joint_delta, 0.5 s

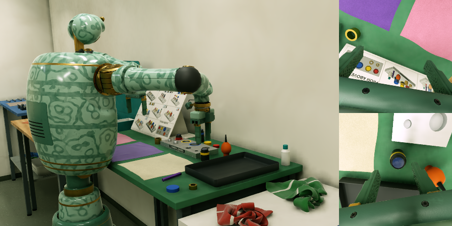R joints 107 82 -113 121 -123 93 -86, 369 -394 943, 0 0 -100, 99 12 0, 57. L joints 114 30 -110 111 125 -88 103, 431 108 1004, 1 -1 -100, 0 100 -1, 110. Torso joints 335. Base. Camera -801 -1448 1336, 67 72 -17, 72 -69 -5

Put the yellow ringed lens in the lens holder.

R418461481459492383559498 B500500500
